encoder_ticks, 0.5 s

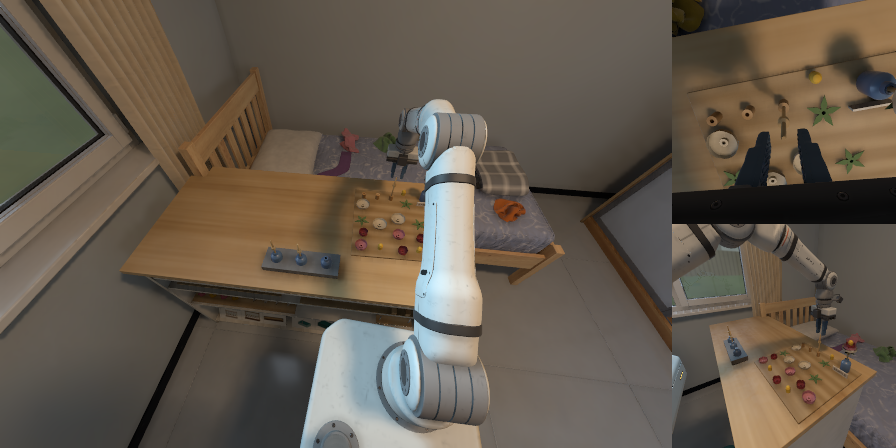R joints -4 53 65 0 62 6, 745 47 150, 0 0 -100, -3 -100 0, 26. Torso joints 533. Base. Camera -3 163 757, 60 11 -79, 17 -98 0
2003,2652,2787,2046,2752,2111,26,533,0,0,2048

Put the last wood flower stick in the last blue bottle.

2002,2679,2796,2046,2716,2112,2,533,0,0,2048
